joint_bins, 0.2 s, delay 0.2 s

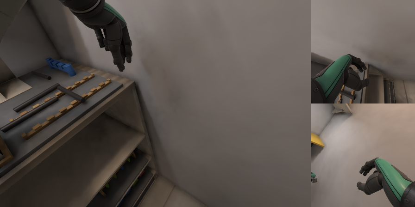R joints 167 30 -48 73 -93 98 -149, 359 -100 574, 56 31 -77, 67 37 64, 27, tips 15 26 124, 24 68 125, 6 68 125, -10 40 67, -21 39 59. L joints 111 62 -56 121 71 -110 64, 511 249 123, -1 4 -100, -95 -30 0, 27, tips 15 -25 124, 24 -68 126, 7 -68 125, -10 -40 66, -22 -39 60. Torso joints 96. Base. Head 22 23. Camera 236 36 264, 67 35 -66, 36 -93 -13

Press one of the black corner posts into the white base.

128 128 128 128 128 128 128 70 128 128 128 128 128 128 128 128 128 128 128 128 128 128 128 134 131 119 121 127 131 130 73 128 128 128 128 128 128 128 128 128 128 128 128 128 128 128 128 128 128 128 128 128
